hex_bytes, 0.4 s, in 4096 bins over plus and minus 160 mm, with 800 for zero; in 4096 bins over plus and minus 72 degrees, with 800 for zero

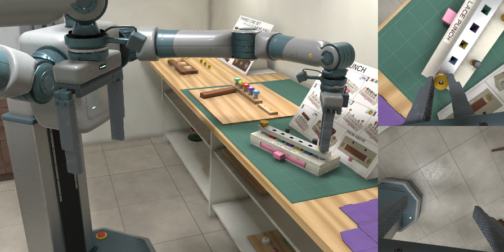R -162 311 633, 0 100 0, -35 0 -94, 128. L 393 494 1035, 0 100 0, 24 0 97, 27. Base. Camera 1382, 0 39 92, 100 0 0

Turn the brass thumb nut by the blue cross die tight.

8008008008008008000008007FF8007F8803A69FFF800800800
